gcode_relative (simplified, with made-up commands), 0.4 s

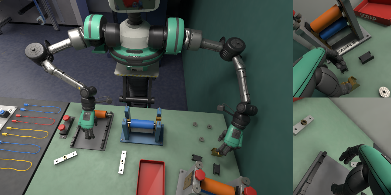R 421 -198 100, -1 -5 -100, 100 -3 0, 59, tips 15 10 124, 24 83 126, 7 84 125, -10 40 66, -21 39 59. L 469 455 119, -3 -11 -99, -96 28 0, 44, tips 15 -17 124, 23 -76 125, 7 -76 125, -10 -40 66, -22 -39 60. Base. Camera 775 98 849, -62 -3 -78, -6 100 1

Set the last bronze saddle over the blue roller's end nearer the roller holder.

T2 G91 G1 X1.9 Y20.4 Z-29.4 A5.3 B-1.5 C6.3 S43.3
